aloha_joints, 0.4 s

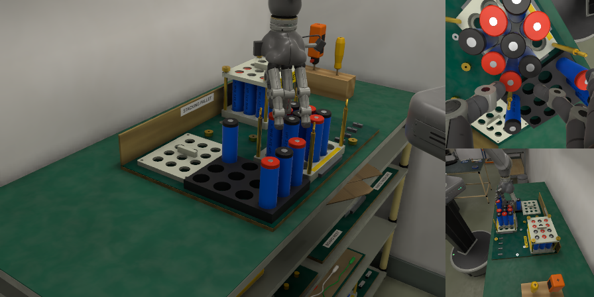R joints -22 29 -1 116 -8 43 -156, 504 173 172, -3 1 -100, -95 30 3, 41, tips 0 -33 175, 30 102 174, 0 31 178, -30 100 174. Torso joints 838. Base. Camera -393 843 623, 77 -45 -45, -50 -87 2
[-0.380, 0.499, -0.025, 2.016, -0.139, 0.754, -2.720, 0.27, 0.000, -0.033, 0.175, 0.030, 0.102, 0.174, 0.000, 0.031, 0.178, -0.030, 0.100, 0.174, 0.838, 0.000, 0.000, 0.000]

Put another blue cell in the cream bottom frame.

[-0.487, 0.358, -0.031, 2.200, -0.109, 0.699, -2.466, 0.29, 0.000, -0.033, 0.175, 0.030, 0.124, 0.158, 0.000, 0.032, 0.178, -0.030, 0.123, 0.158, 0.837, 0.000, 0.000, 0.000]
